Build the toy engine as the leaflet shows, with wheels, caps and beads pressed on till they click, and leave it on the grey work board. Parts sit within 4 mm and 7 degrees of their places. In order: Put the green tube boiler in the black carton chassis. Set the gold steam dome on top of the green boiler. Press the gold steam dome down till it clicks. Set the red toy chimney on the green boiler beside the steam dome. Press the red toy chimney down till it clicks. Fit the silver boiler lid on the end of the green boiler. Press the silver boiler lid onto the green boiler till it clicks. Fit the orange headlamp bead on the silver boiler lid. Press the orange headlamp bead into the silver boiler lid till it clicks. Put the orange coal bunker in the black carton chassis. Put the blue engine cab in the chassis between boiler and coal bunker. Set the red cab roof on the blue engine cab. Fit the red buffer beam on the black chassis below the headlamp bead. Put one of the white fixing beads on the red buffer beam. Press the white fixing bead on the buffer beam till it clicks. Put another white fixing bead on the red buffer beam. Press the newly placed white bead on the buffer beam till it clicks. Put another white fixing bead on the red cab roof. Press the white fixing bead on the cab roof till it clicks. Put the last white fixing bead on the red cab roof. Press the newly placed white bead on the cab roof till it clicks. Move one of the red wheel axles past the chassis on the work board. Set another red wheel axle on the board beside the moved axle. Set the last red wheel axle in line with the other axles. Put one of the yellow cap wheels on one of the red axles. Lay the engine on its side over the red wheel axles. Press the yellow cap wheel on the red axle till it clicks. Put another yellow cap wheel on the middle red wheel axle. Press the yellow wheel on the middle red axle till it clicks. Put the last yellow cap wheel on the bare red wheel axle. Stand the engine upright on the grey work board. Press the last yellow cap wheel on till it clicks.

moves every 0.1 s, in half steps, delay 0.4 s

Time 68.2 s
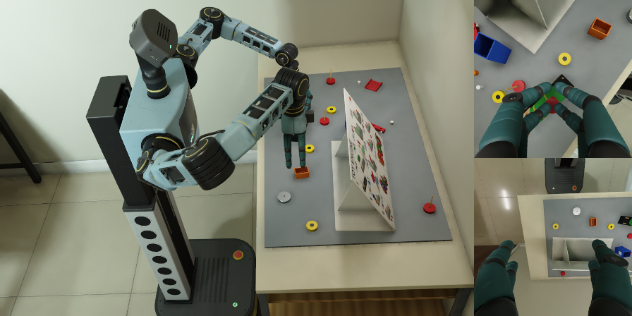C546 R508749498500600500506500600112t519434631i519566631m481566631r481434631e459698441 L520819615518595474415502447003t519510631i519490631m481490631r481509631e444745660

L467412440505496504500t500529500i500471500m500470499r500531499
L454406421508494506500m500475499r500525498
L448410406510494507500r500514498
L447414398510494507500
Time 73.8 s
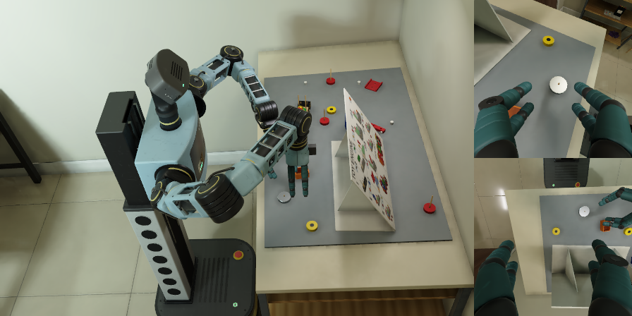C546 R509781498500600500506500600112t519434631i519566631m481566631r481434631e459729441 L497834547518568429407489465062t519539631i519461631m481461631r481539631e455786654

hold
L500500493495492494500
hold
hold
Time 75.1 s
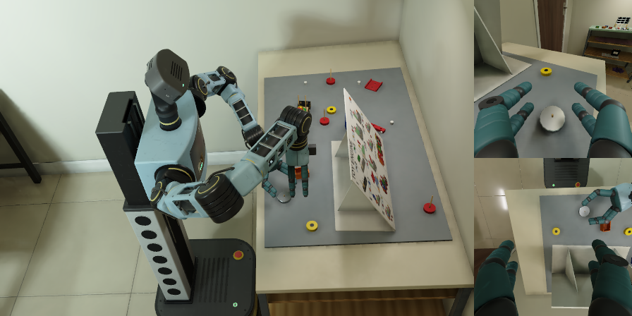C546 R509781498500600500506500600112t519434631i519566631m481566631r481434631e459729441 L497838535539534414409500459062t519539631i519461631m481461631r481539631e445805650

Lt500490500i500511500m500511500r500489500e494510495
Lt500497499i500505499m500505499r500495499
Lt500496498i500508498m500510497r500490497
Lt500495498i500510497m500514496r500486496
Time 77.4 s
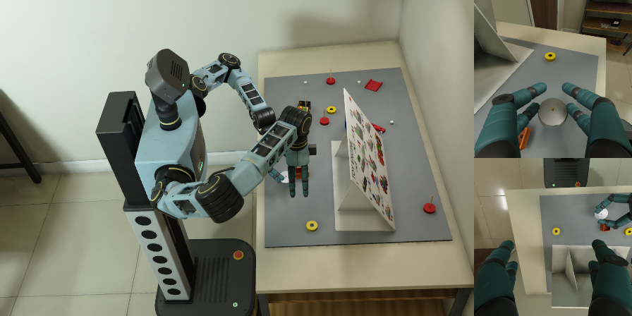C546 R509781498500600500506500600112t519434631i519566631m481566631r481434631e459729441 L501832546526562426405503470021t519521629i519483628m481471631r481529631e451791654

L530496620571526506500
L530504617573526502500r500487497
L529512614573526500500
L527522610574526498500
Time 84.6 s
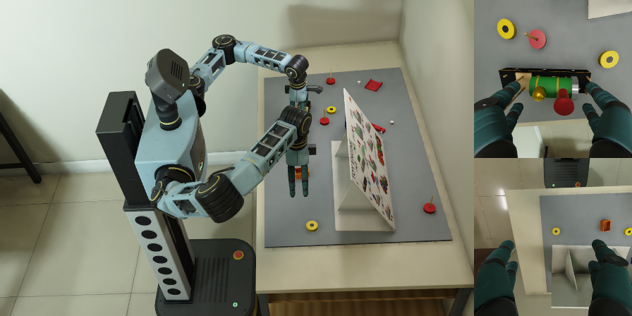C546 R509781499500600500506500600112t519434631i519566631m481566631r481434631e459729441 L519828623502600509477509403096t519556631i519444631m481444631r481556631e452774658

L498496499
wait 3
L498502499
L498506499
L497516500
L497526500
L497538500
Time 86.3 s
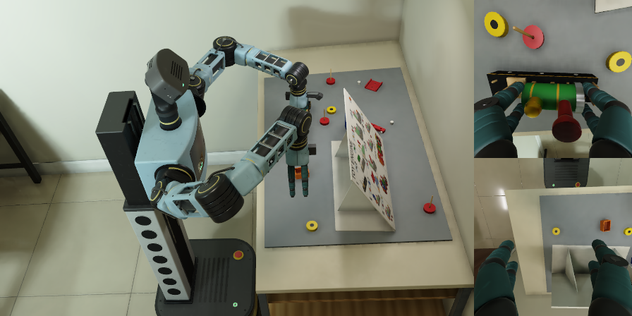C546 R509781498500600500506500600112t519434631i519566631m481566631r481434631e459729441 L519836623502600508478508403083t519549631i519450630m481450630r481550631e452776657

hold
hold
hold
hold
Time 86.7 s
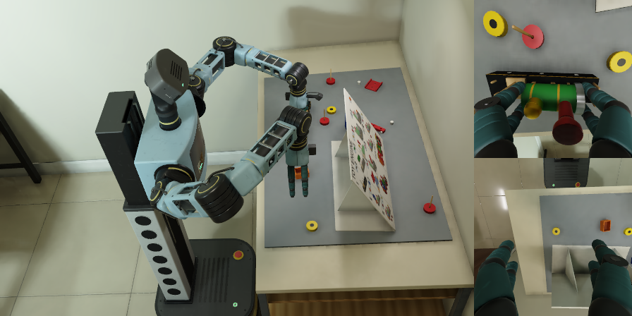C546 R509781498500600500506500600112t519434631i519566631m481566631r481434631e459729441 L519837623502600508478508403079t519547631i519452631m481452631r481548631e452776657

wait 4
L498500499500500500500
hold
hold
hold
L498498499
hold
hold
hold
Lt500472497i500544492m500544492r500457492
Lt500492500i500513500m500513500r500487500
Lt500501500i500499500m500499500r500501500
Lt500503500i500497500m500497500r500503500
Lt500506500i500495500m500495500r500505500
Lt500507500i500494500m500494500r500506500
Lt500505500
Lt500502500i500498500m500498500r500502500
Lt500499500
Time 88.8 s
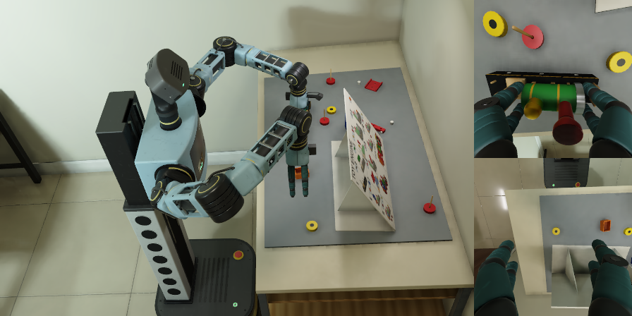C546 R509781499500600500506500600112t519434631i519566631m481566631r481434631e459729441 L519836623502600508478508403085t519550631i519449631m481449631r481551631e452776657

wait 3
L498492499
L497484498
L499460494
L504438488501502496500t500493500i500506500m500506500r500494500
L519418482498504489500t500487500i500512500m500512500r500488500
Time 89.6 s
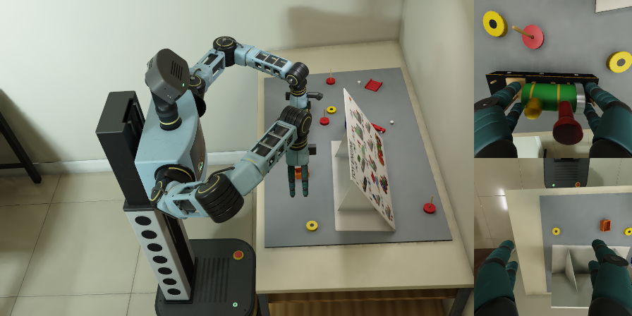C546 R509781499500600500506500600112t519434631i519566631m481566631r481434631e459729441 L519836623502600508478508403094t519555631i519445631m481445631r481555631e452776658

L535414476494506478500t500487500i500512500m500512500r500488500
L558428486488508466500t500487500i500512500m500512500r500488500
L579454502485508454500t500487500i500512500m500512500r500488500
L595486526482510447500t500487500i500512500m500512500r500488500
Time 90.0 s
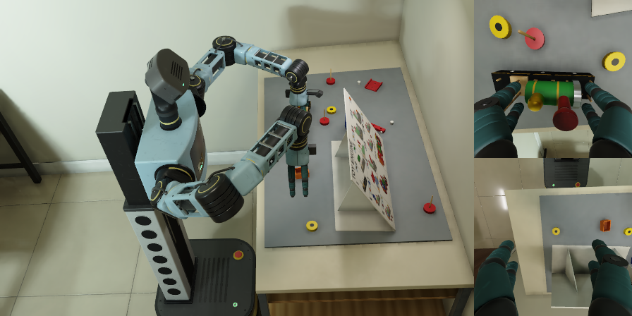C546 R509781499500600500506500600112t519434631i519566631m481566631r481434631e459729441 L519831622503600508478508403092t519554631i519445631m481446631r481554631e452775658

L605510544480510443500t500488500i500512500m500512500r500488500
L614526555479510442500t500493500i500512500m500512500r500488500
L619536562477510440500t500496500i500511500m500511500r500489500
L623542562477510440500t500496500i500505500m500505500r500495500
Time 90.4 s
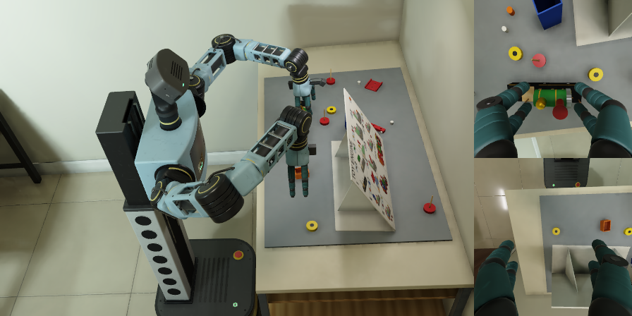C546 R509781498500600500506500600112t519434631i519566631m481566631r481434631e459729441 L528820620519598502475507403061t519537631i519459631m481459631r481540631e452773658

L626544559477510440500t500499500i500501500r500499500
L622548554477508440500t500491498i500512496m500512496r500488496
L615548546478508443500t500499500i500502499m500502499r500498499
L598550536480506447500t500492498i500513496m500513496r500486496
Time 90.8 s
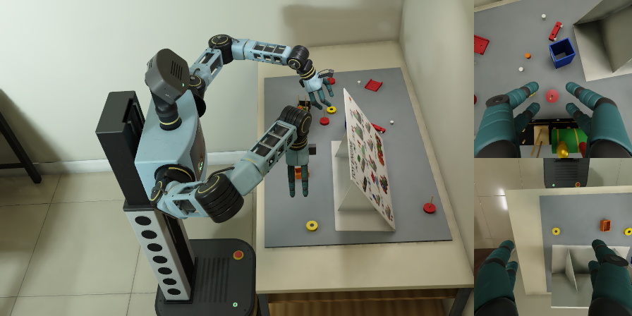C546 R509781499500600500506500600112t519434631i519566631m481566631r481434631e459729441 L547822627547587489471504404037t519526631i519473631m481473631r481527631e448775659

L576550525483504452500t500503501i500497501m500496501r500504501
L549544514488500463500m500496502r500504502
L524536508490498473500i500494502
L508522503
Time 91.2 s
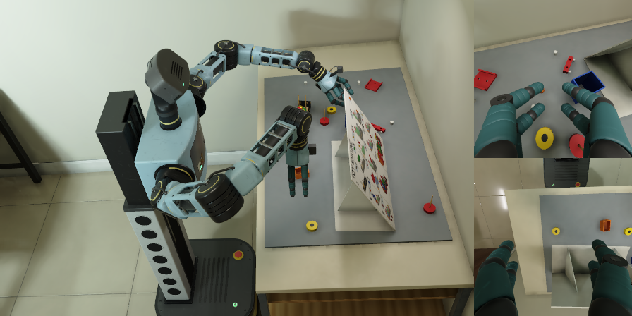C546 R509781499500600500506500600112t519434631i519566631m481566631r481434631e458729441 L567829635570566474466500406024t519520630i519480629m481481630r481520630e453781656

L500512500i500498501
hold
hold
hold
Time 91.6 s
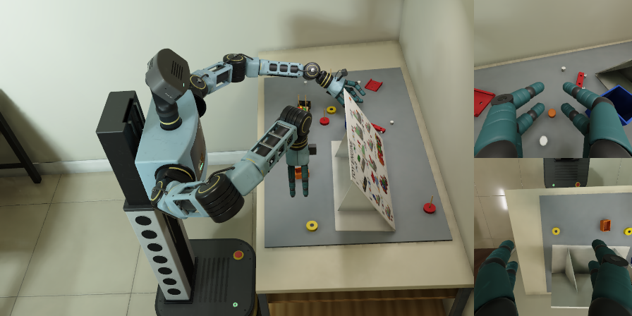C546 R509781499500600500506500600112t519434631i519566631m481566631r481434631e458729441 L578836638582547468464500407027t519522631i519479630m481478631r481522631e458792650

hold
hold
L500506497
L501518496
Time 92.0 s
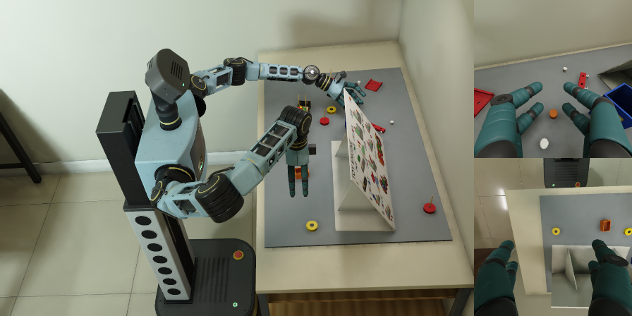C546 R509781499500600500506500600112t519434631i519566631m481566631r481434631e458729441 L579838638584544468464500407030t519523631i519477631m481477631r481523631e458794649

L501532496
L500542497t500496500i500505500m500506500r500494500
L498538496
L498526499501500498500t500496500i500505500
L497514498t500496500i500505500m500506500r500494500
Lt500496500i500505500m500506500r500494500
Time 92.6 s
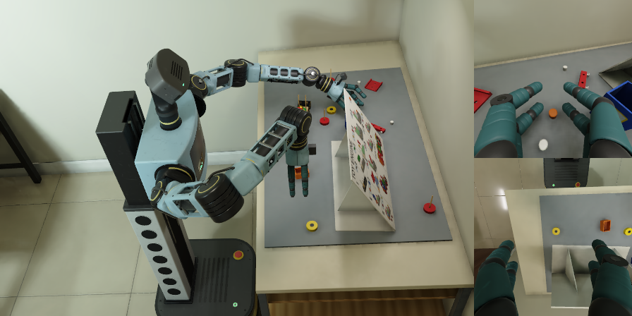C546 R509781499500600500506500600112t519434631i519566631m481566631r481434631e458729441 L579840638584544468464500407030t519523631i519477631m481477631r481523631e459796648

Lt500496500i500505500m500506500r500494500
L498498499t500496500i500505500m500501500r500499500
Lt500496500i500505500
Lt500496500i500505500
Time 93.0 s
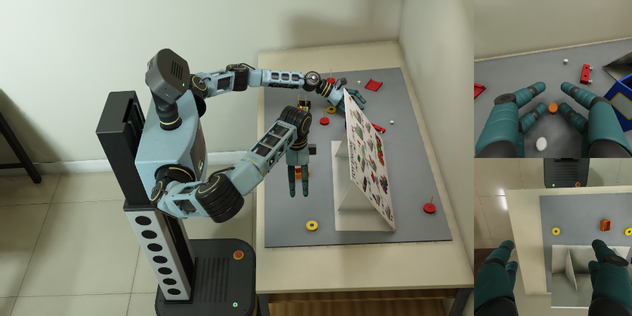C546 R509781499500600500506500600112t519434631i519566631m481566631r481434631e458729441 L579846638584544468464500407020t519518631i519482631m481483631r481517631e460799646

Lt500496500i500505500m500501499r500499499
Lt500496500i500505500
Lt500496500i500505500
Lt500496500i500504500
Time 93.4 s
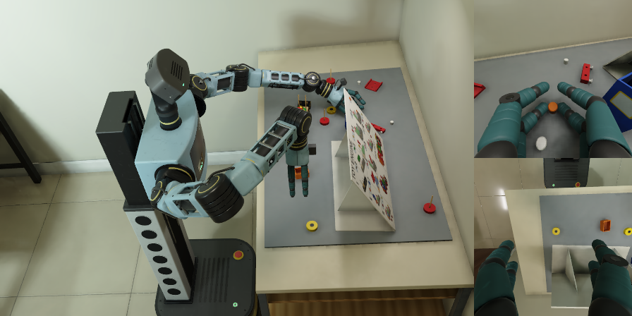C546 R509781499500600500506500600112t519434631i519566631m481566631r481434631e458729441 L579846638584544468464500407010t519513631i519488631m481485632r481515632e460800645

Lt500496500i500503500
Lt500498499i500504498m500506498r500495498
Lt500497498i500508496m500509497r500491497
L497496498t500499498i500505497m500506498r500494498
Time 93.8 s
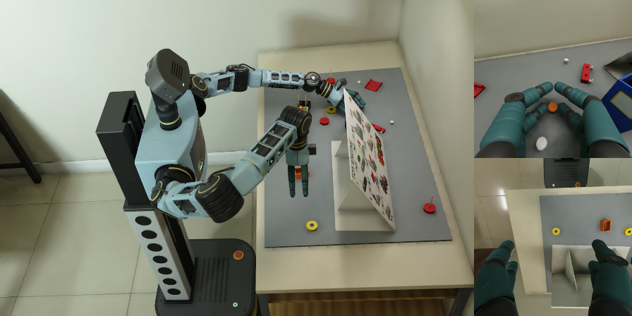C546 R509781499500600500506500600112t519434631i519566631m481566631r481434631e459729441 L579846638584544468464500407000t519509631i519493631m481485631r481515631e460800645

L497490498
L497478498502500501500t500498499
L498460493505504506500
L494442488510512513500
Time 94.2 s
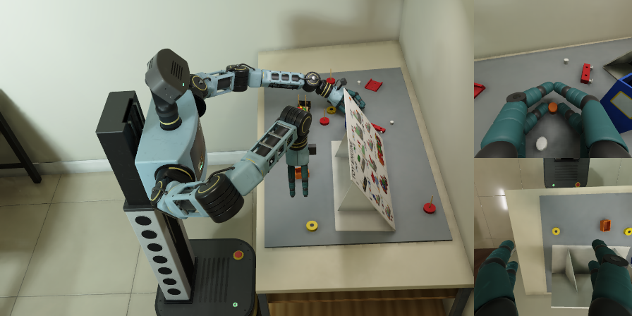C546 R509781499500600500506500600112t519434631i519566631m481566631r481434631e459729441 L579846638584544468464500407000t519507631i519494631m481486631r481514631e460800645

L486432475522522524500
L474426465532532534500e520418517
L458426456541540538500
L444430451547544540500
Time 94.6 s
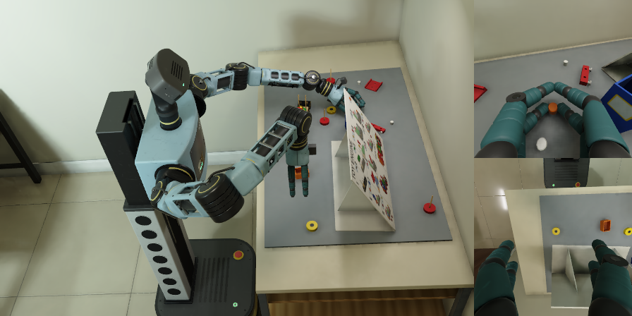C546 R509781499500600500506500600112t519434631i519566631m481566631r481434631e458729441 L579843638583545468464501407000t519508630i519495631m481486631r481514631e460798647

L429436442551550538500
L417440438552552537500
L402448431555556534500
L390454430554556531500
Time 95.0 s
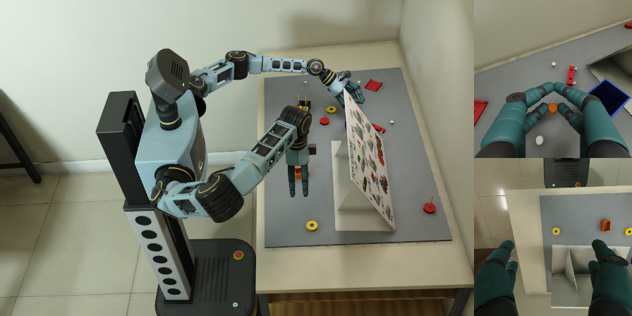C546 R509781499500600500506500600112t519434631i519566631m481566631r481434631e458729441 L576833633570562464449507414000t519508630i519495631m481486631r481514631e462786650

L381462428557558528500
L374472428556558525500t500498499
L370482433558558523500
L368494436559556522500i500503498
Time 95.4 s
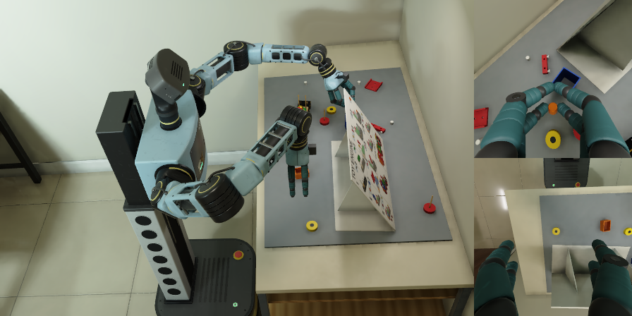C546 R509781499500600500506500600112t519434631i519566631m481566631r481434631e459729441 L563824623546583469426516435000t519508630i519495631m481486631r481514631e462777652

L370508440558554519500
L374524445558552519500
L385544456560548520500
L402560467560542520500
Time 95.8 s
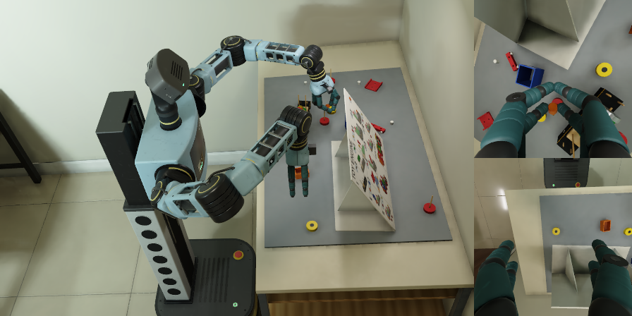C546 R509781499500600500506500600112t519434631i519566631m481566631r481434631e459729441 L544819612526596487408521468000t519508630i519495631m481486631r481514631e460773653

L429572482556534519500e548514463
L456574492547524518500
L477560500535516514500
L490542503523508510500
